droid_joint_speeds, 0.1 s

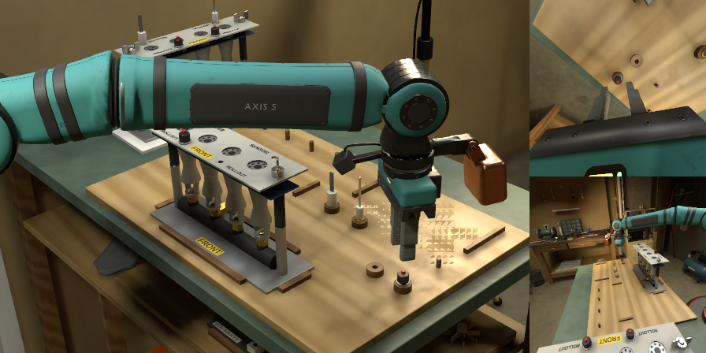R joints 21 20 76 0 84 -5, 803 -290 944, -1 1 -100, 29 96 0, 30. Camera 218 -1101 1608, 37 79 -48, 89 -44 -5

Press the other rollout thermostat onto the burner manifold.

[0.01, 0.01, 0.04, 0.00, -0.05, -0.01, 0.72]
